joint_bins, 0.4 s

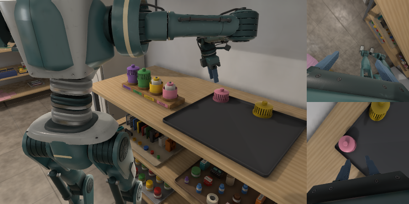R joints 86 82 -101 102 -111 78 -82, 406 -509 148, 8 -28 -96, -96 -28 0, 44. L joints -21 116 22 137 -74 72 -126, 302 284 257, 0 0 -100, 0 -100 0, 110. Torso joints 475. Base. Camera -576 -379 502, 88 16 -45, 16 -99 -2

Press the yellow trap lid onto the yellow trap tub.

117 153 131 92 139 101 71 101 128 128 128 128 128 128 128 255 128 128 128 128
